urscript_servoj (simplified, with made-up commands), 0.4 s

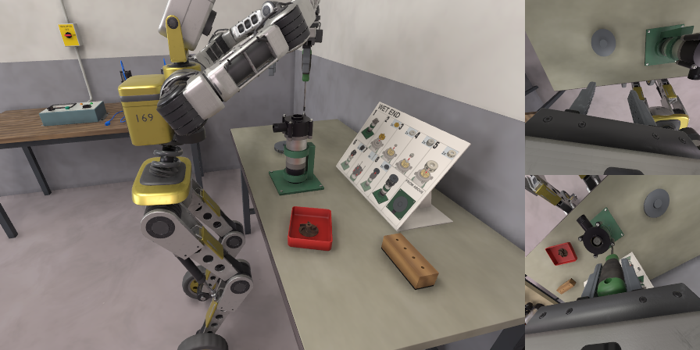R joints 121 -8 -89 54 -63 105 -94, 430 83 408, 0 0 -100, 35 94 0, 32. L joints 120 66 -87 109 113 -113 30, 360 301 367, 0 0 -100, -31 -95 0, 58. Torso joints 370. Base. Camera 118 -868 565, 14 86 -49, 98 -17 -2
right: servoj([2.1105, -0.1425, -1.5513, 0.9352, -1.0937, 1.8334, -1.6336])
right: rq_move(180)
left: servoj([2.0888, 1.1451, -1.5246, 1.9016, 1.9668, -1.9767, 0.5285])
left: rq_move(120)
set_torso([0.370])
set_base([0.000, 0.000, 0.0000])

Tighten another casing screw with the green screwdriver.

right: servoj([2.0855, -0.1401, -1.5014, 0.9405, -1.1422, 1.8579, -2.3317])
right: rq_move(202)
left: servoj([2.0893, 1.1444, -1.5245, 1.9008, 1.9670, -1.9773, 0.5284])
